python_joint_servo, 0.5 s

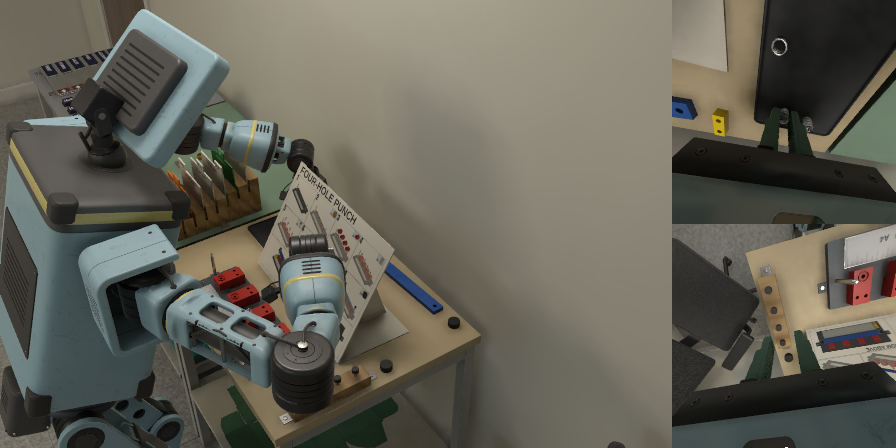R joints 109 72 -93 136 86 -87 64, 338 -298 182, 0 0 -100, 1 100 0, 30. L joints 97 25 -101 55 82 -60 35, 654 239 25, 20 0 -98, 0 100 1, 13. Torso joints 455. Base. Camera -168 -1279 1280, 40 69 -60, 85 -53 -4
right.servo_j([1.906, 1.265, -1.629, 2.379, 1.506, -1.517, 1.123])
right.gripper.move(0.030)
left.servo_j([1.701, 0.433, -1.762, 0.966, 1.432, -1.051, 0.605])
left.gripper.move(0.013)
torso.move(0.455)
base.move(0.000, 0.000, 0.000)

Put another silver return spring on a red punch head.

left.servo_j([1.822, 0.642, -1.825, 1.405, 1.373, -1.106, 0.839])
left.gripper.move(0.000)
